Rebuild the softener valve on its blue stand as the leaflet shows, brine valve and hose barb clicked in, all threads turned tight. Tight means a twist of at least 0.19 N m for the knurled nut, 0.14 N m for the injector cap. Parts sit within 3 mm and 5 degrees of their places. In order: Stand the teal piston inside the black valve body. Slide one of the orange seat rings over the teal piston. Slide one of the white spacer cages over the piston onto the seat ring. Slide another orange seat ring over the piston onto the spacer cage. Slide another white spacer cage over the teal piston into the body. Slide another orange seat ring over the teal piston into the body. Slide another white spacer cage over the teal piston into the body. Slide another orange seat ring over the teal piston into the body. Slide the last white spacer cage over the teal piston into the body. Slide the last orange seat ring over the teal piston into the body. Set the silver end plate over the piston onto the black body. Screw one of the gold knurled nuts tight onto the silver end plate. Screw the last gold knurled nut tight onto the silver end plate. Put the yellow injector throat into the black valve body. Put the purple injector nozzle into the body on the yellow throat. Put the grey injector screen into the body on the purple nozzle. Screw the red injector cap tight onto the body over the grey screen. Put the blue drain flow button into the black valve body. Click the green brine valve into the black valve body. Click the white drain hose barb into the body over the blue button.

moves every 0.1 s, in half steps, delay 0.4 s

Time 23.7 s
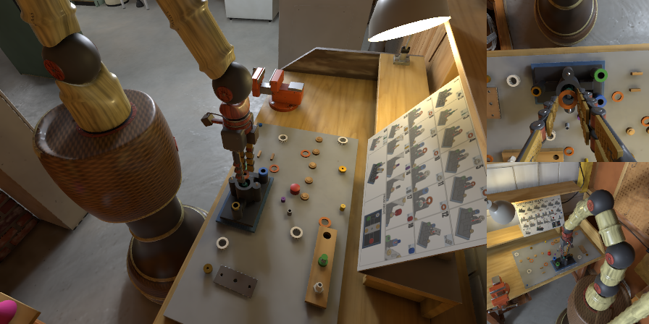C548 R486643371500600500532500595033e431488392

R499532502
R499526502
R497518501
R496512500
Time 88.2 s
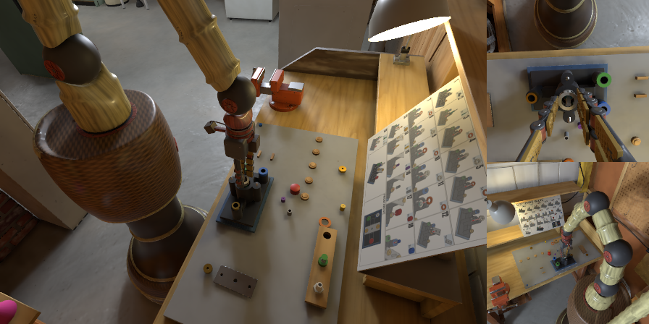C548 R486650371497600501532500595032e435492390

hold
hold
hold
R497498501500500500511
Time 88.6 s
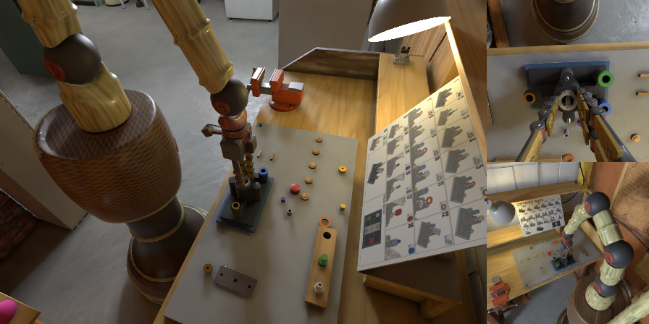C548 R486651371505600498532500595032e434492390

hold
hold
hold
hold
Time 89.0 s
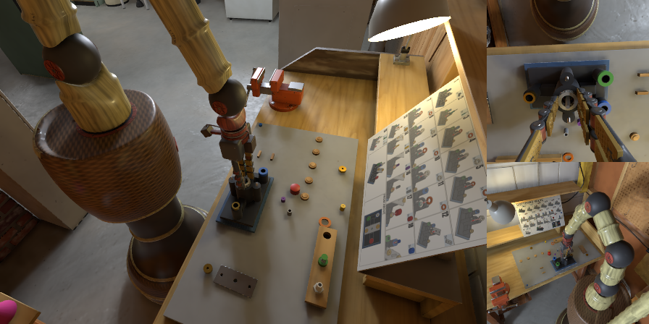C548 R486652371505600499532500595032e434492390

R497496501
hold
hold
hold
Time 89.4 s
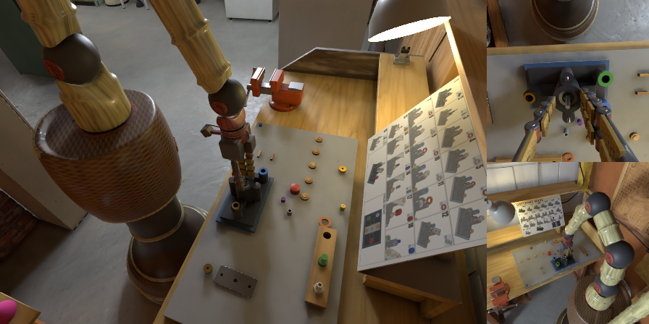C548 R486652371505600499532500595043e434492390

R497482501
R497466501
R498456499498502499500
R503458499500506500500
R520472493500514500500
R539494484499524502500
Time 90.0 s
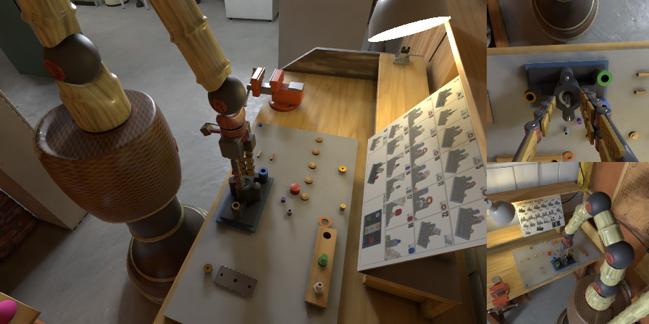C548 R486649371505600499532500595044e433491391

R560516476501536503500
R579530468502548501500
R587538465502552501500
R585542464502554501500
